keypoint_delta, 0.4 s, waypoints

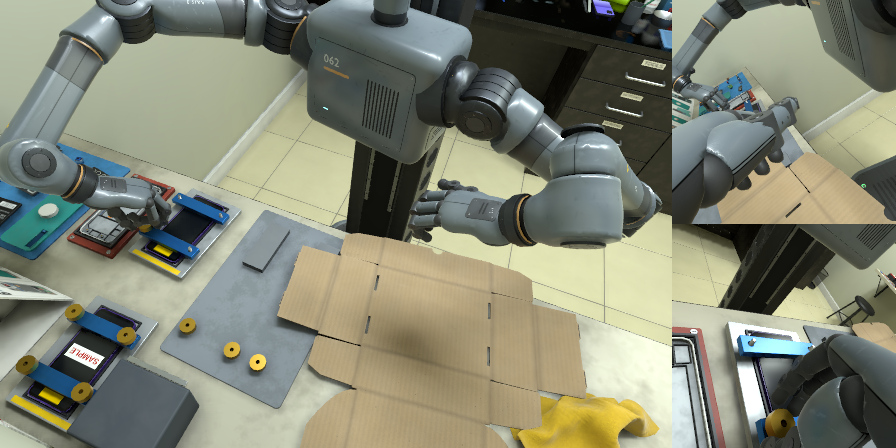R -336 643 521, 2 100 0, 93 -2 36, 29, tips 16 24 123, 26 70 125, 6 69 125, -13 40 67. L 211 513 412, 2 97 23, 88 9 -47, 0, tips 67 -95 79, 27 -81 105, 6 -85 111, -16 -79 106. Camera 1516, 4 77 64, 100 -5 0

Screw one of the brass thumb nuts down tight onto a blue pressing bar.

R500500498533500476463501527t500500500i500500500m500500500r500500499 L500500500t499500500i500500500m500500500r500500499
